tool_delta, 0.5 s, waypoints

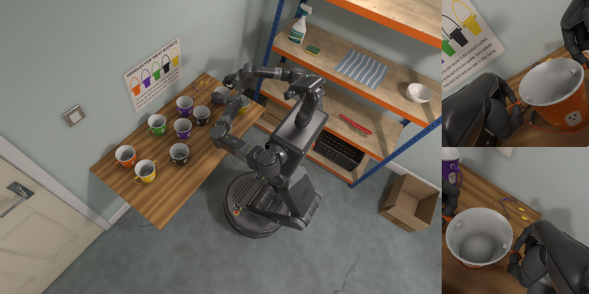R 132 1270 1250, -10 98 -14, -82 0 57, 0, tips 18 35 107, 19 54 108, 7 45 63, -10 43 56, -22 42 51. L 47 1272 1129, -26 92 28, 78 37 -50, 0, tips 19 -37 106, 19 -55 108, 6 -45 63, -10 -43 56, -22 -42 51. Base. Camera 2143, 6 85 52, 100 -7 0

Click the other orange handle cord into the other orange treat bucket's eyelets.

R496507499500499494501t502514493i503486490m500500500r500499501l501500501 L499501499t500488494i503512491m500500501r500500500l500500500 B500500500
